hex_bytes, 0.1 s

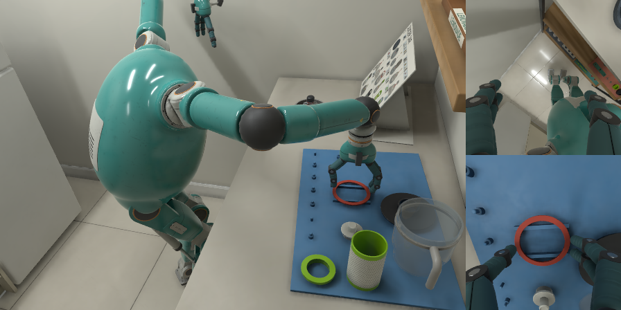R 268 718 775, -1 100 -1, 98 1 -21, 85, tips 0 -52 145, 12 50 147, -12 51 146. L -147 489 1407, 0 100 0, 40 0 -92, 126, tips 0 75 145, 12 -74 147, -12 -74 147. Base. Camera 767, -6 60 80, 100 9 0

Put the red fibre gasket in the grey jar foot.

7FA80081A800800800529800800800800800800800800800800800800800800800000800800800800800800800800800800800800
